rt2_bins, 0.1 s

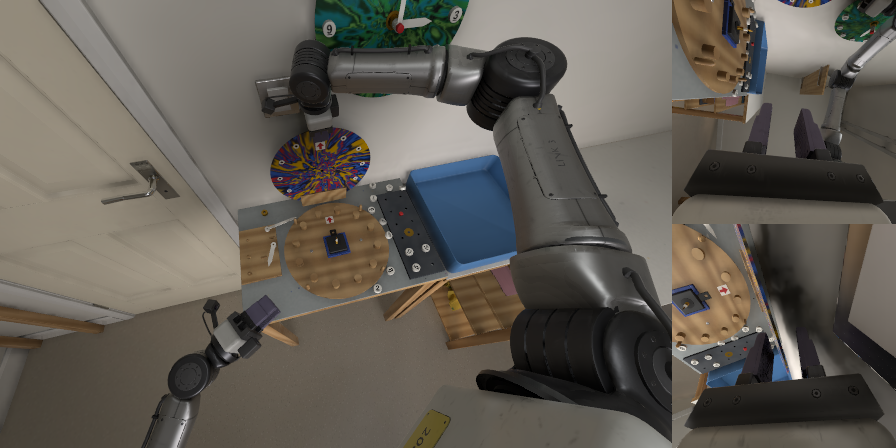R 608 -365 291, 23 -22 -95, 83 -47 31, 31. L 390 -18 144, 1 -100 0, 0 0 100, 30. Base. Head -43 59. Camera 209 -46 692, 37 -35 -86, -69 -73 0

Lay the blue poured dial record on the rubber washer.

0 128 128 127 128 128 128 171 128 128 128 128 128 128 173 128 128 128 128 128
